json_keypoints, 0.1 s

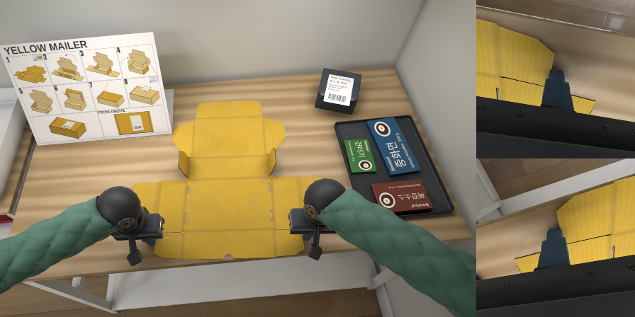R 534 -538 12, 1 5 -100, 20 98 6, 0. L 615 -150 12, -1 -5 -100, 21 98 -5, 0. Base. Camera 298 -343 832, 52 -8 -85, -22 -97 -4
{"right": {"points": [533.6, -545.1, 132.3, 532.4, -548.3, 11.9, 536.4, -528.7, 13.0]}, "left": {"points": [616.6, -143.8, 132.3, 617.4, -139.9, 11.9, 613.3, -159.4, 12.9]}, "base": [0.0, 0.0, 0.000]}

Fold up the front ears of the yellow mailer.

{"right": {"points": [530.2, -561.6, 130.4, 533.3, -542.0, 11.6, 537.2, -523.0, 16.5]}, "left": {"points": [619.0, -125.6, 130.2, 615.6, -145.5, 11.5, 611.7, -164.4, 16.4]}, "base": [0.1, -0.1, 0.000]}
